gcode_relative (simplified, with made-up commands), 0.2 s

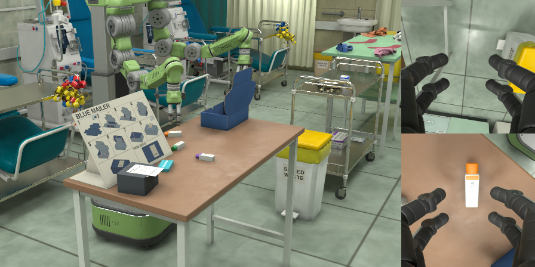R 475 -378 81, 0 0 -100, -50 86 0, 54, tips 19 -35 146, 18 35 146, -18 35 146, -18 -35 146. L 565 299 139, 6 -11 -99, 4 99 -11, 49, tips 18 33 146, 18 -33 146, -18 -33 147, -18 33 146. Base. Camera 1568 -2400 794, -41 86 -32, 90 43 0

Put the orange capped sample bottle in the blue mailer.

T1 G91 G1 X-0.8 Y-1.1 Z-2.4 A0.2 B0.0 C0.6 S54.1
